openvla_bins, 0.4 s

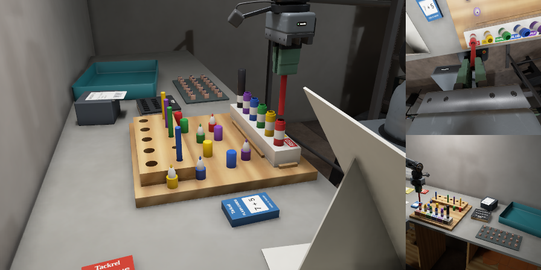R 162 -134 649, 2 91 42, -23 -40 89, 11. Base. Camera 386, -2 -91 -42

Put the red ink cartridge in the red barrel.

128 146 136 128 128 128 0 128 128 128
